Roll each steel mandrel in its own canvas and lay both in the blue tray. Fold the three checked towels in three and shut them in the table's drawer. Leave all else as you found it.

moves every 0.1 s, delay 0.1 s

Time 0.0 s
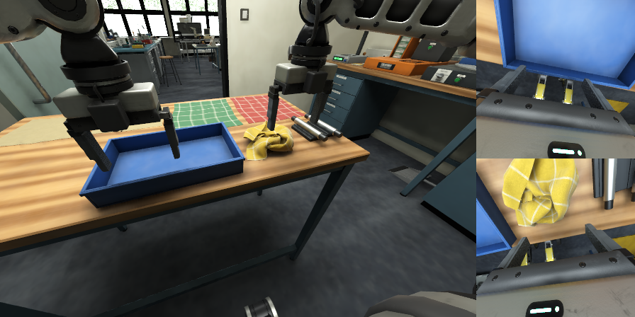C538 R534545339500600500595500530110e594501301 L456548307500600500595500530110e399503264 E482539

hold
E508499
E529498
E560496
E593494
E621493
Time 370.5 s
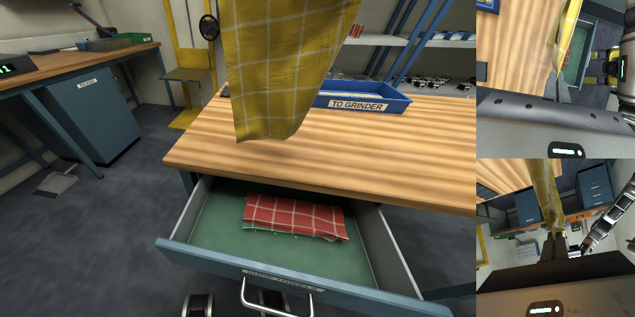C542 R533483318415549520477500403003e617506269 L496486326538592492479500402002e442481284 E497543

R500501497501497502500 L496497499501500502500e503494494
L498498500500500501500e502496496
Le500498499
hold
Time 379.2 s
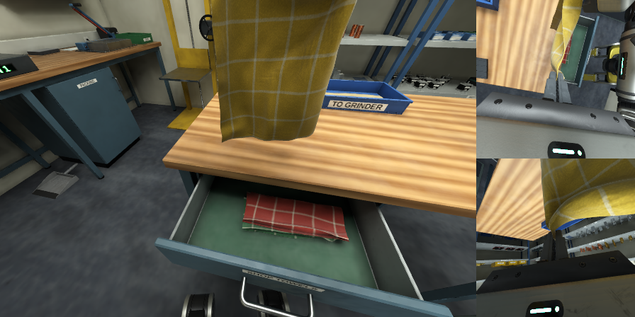C542 R539488322543577548426500567003e577466265 L495485325537593492479500402002e443479283 E497543

R503505484497501503500 L502502484
R504507478496501505500 L503503478
R504508473494502506500 L504504474
R504510471493503506500 L505505472
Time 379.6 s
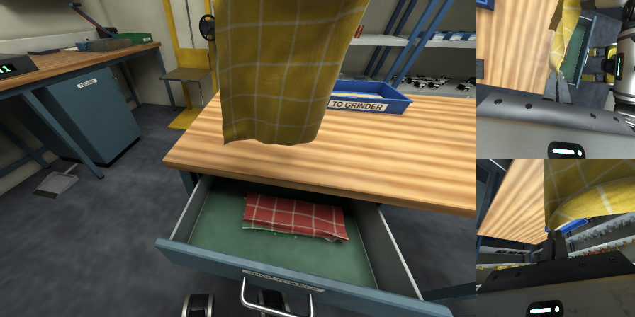C542 R540490314539581543427499568003e583467262 L496487318537593492479500402002e434479281 E497543

R505512471493503506500 L505506472e481497492
R505512472493503506500 L505507473
R504512476494503506500 L504507477
R503513481495503505500 L503508482
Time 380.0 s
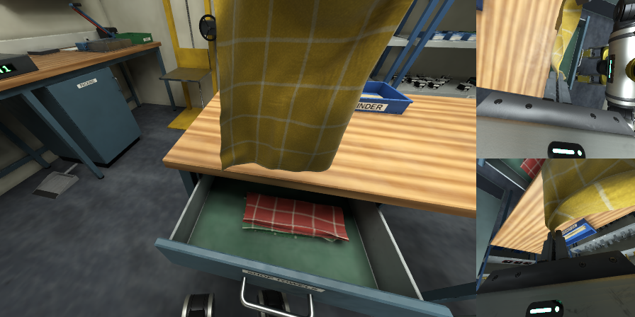C542 R542495303534588534429500570003e588468260 L498489307537593492479500402002e427478279 E497543

R503516486495503504500 L503511487
R502520489496504504500e510504496 L503515490
R502524491496504504500 L502521493
R502527491497504503500 L502525493e488507501
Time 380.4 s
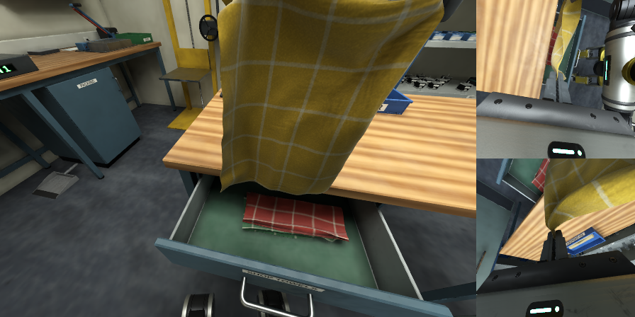C542 R543502296529592527432500574003e593470258 L499494301537593492479500402002e423479278 E497543

R502528492497505503500 L502526494e489507500
R502526494498505503500 L502525495e490507501
R501522496498503502500 L501522497
R500518498499502501500 L500518499
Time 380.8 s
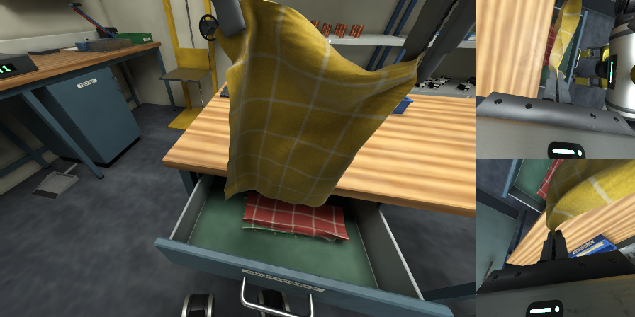C542 R544513293526594522437500578003e597473258 L500505298537593492479500402002e418482279 E497543

R499513503 L498513503
R497509509 L496510508
R493507516501499498500 L493508516
R489506522502499498500 L490507522
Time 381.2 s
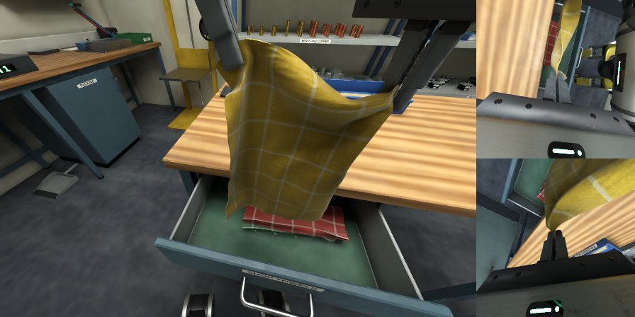C542 R543519294526594520438500579003e597475260 L499511299537593492479500402002e416485280 E497543

R488506526502499497500 L488507526e497507505
R488505528502499497500 L487506528e498506504
R488504527503499498500 L487505527
R489503524503499498500 L489504524
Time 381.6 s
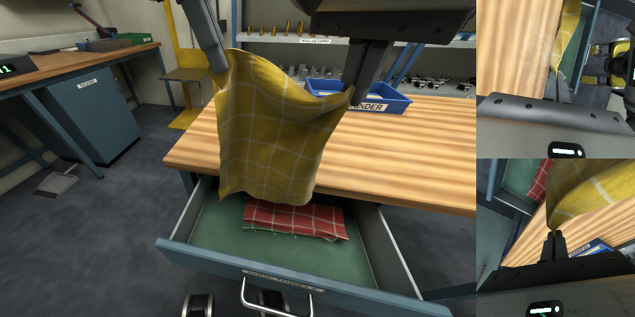C542 R538522306530593523437501578003e588473268 L494514311537593492479500402002e415490283 E497543

R492502518 L492503518
R494501512501499499500 L495501512
R497500506 L498500506
hold
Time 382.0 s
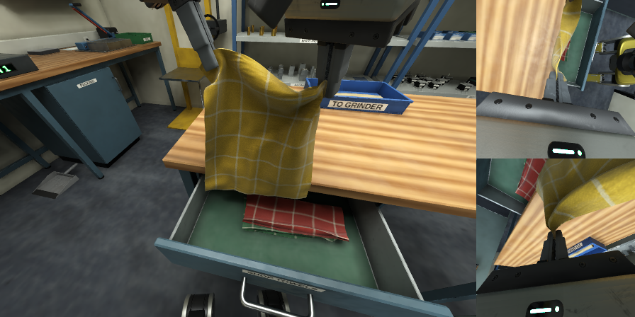C542 R535523313531591526436500577003e584473272 L491515318537593492479500402002e416491285 E497543

L500500500
hold
hold
hold
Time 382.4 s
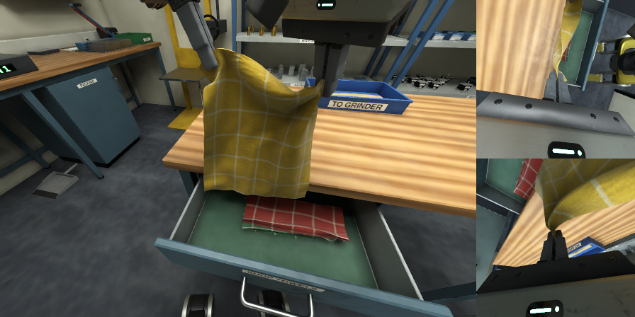C542 R535523313531591526436500577003e584473272 L491515318537593492479500402002e416491285 E497543

hold
hold
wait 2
R500501501 L500500501
R500501504 L499501504
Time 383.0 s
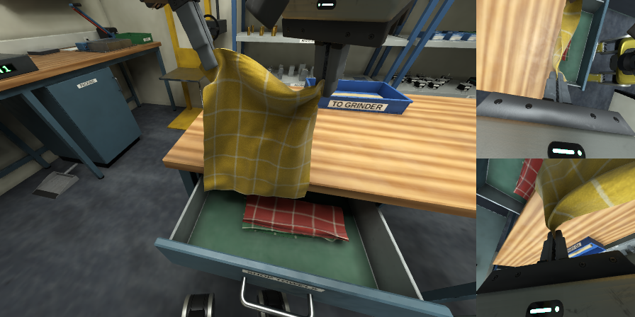C542 R535523313531591526436500577003e584473272 L491515319537593492479500402002e416491285 E497543

R500502509501500499500 L499503509501500500500
R500504516502500498500 L498506516502500501500
R500506522502499497500 L498508522503500501500
R500508527502499497500e489502509 L498510528504499501500e508502505
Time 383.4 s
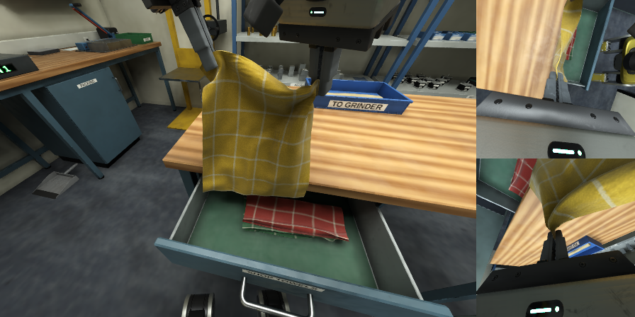C542 R535524318533590528435500576003e583473273 L490517324536593494479502402002e417492286 E497543

R500509530503499497500 L498511531505499501500e509502505
R501509532504499496500 L497512533506499501500e510504507
R501510533504499496500 L498513534505499501500
R502511532503499497500 L499514533505499502500
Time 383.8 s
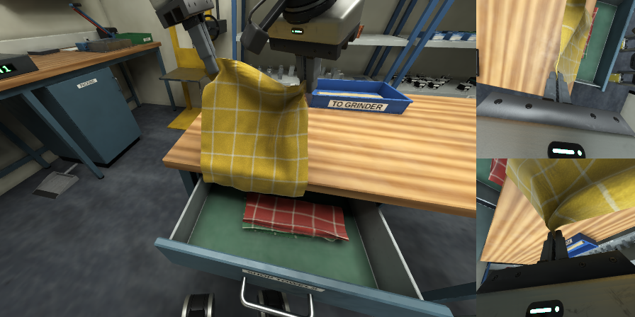C542 R535528331537587532434500575003e578475278 L489522337535594501481508402002e420494289 E497543

R503512530503499497500 L501515531506499502500
R503513528503499497500 L502516528506499501500
R503515527503499497500 L502517527506499501500
R504517527503499498500 L503520527506499501500
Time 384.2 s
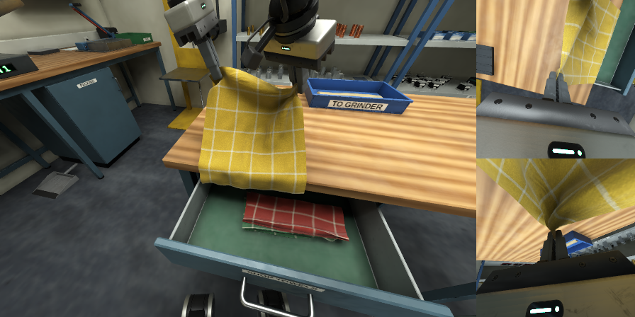C542 R536533344540584536433500574003e574479284 L489529350533594509481515403002e426497293 E497543

R505519526503499498500 L504522527507498501500e508507506
R504520526503498498500 L504524526507498501500
R504521525502498498500 L503523525507499501500
R504521523502499498500 L504523524506499501500
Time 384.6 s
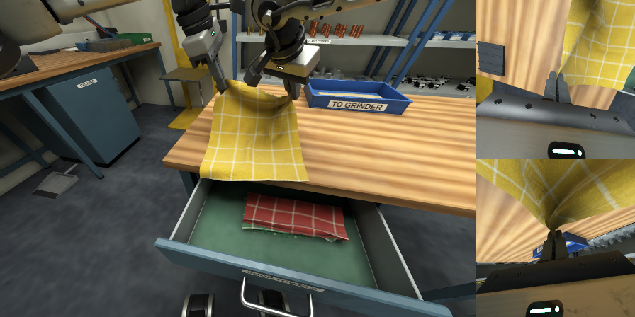C542 R538543357542581540431500572003e571485291 L491540363530593519483525405002e431503297 E497543

R504519521 L504522523506499500500
R503517520501499499500 L504522522506499500500
R503516520501498499500 L503522522506499501500
R504517520501498499500e500519511 L504521522506499501500
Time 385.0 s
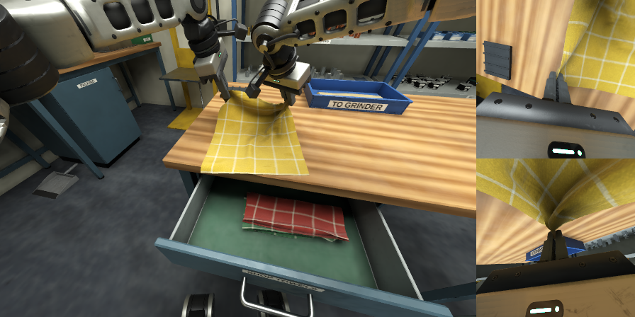C542 R539550365543580542430500572003e569489295 L492548371530592526484532407002e434507299 E497543

R504517519e500520511 L504521522506499500500
R504516517501499500500 L504520520505499500500
R502513515 L503518517505499500500
R502510511500499500500 L502513513
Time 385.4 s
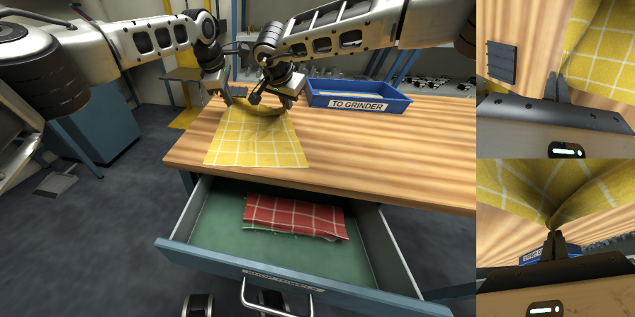C542 R541558373543579544429500570003e567498300 L494558381528589535485540410002e440515301 E497543

R501506507 L501509509502500500500
L501504504502500500500
R500500501
hold
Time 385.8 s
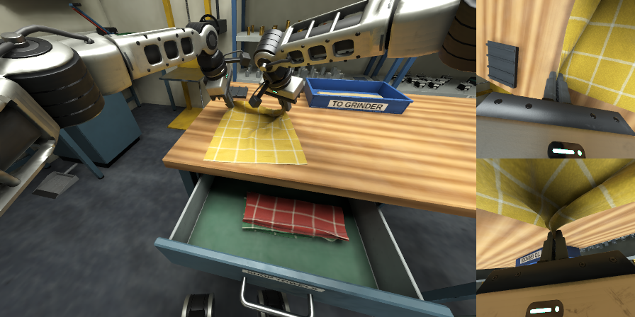C542 R541559375543579544428500570003e567499301 L495560383528589537485542410002e442516302 E497543

hold
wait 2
R500500500500500500510 L500500500500500500510
R501500500500500500509
hold
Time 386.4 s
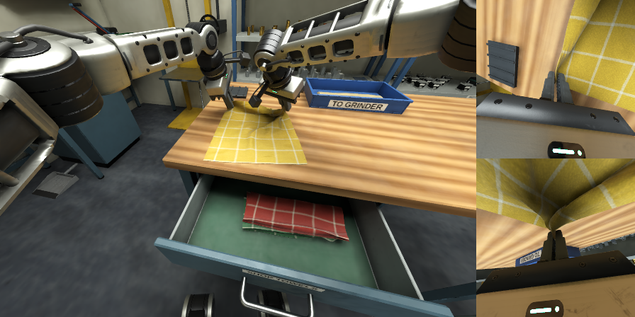C542 R541559375543579544428500570012e567499301 L494560383528589537485542410012e441516302 E497543

hold
hold
hold
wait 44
R500500499500500500512 L500500500500500500512
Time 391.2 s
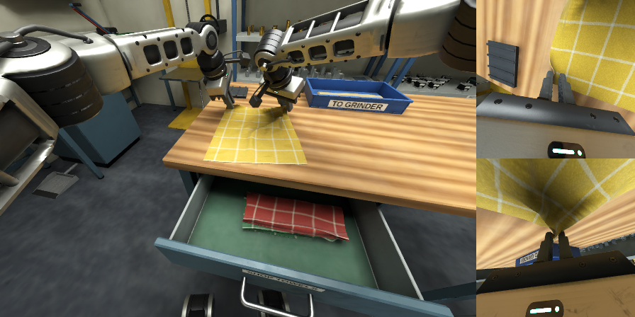C542 R542559375543579544428500570012e567499301 L495560383528589537485542410012e441516302 E497543

R501500499 L499500501
R501497500500499500511 L498497500
R501492499 L497492499499500500500e501493499
R501485498499499501500 L495485498498500500500
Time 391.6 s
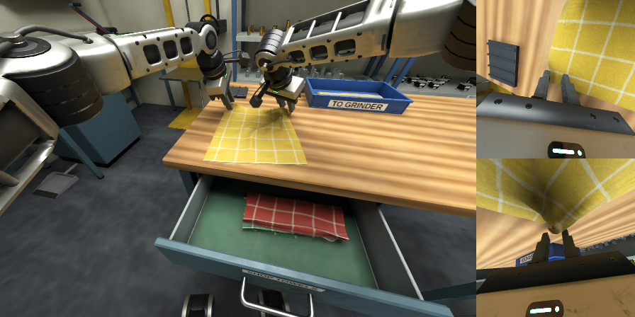C542 R542558375542579544428500569025e568498300 L494560383528589537485542410024e441515301 E497543

R501479497 L494479497498500500500
R501479496498499502500 L493480496497500500500
R500482496498498502500 L492483496497500501500
R499488496497497502503 L493489494497501501500
